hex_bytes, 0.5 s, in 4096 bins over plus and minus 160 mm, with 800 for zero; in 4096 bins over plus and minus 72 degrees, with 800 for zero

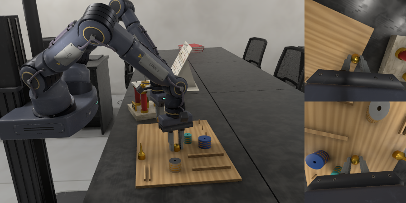R 60 459 880, 0 100 0, -95 0 -33, 25. L 10 443 1119, 0 100 0, -32 0 95, 25. Base. Camera 483, -2 31 95, 100 6 0

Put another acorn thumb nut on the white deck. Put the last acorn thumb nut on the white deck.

46E8C25D38038017C8D5E7E9831279800800800D32800800800
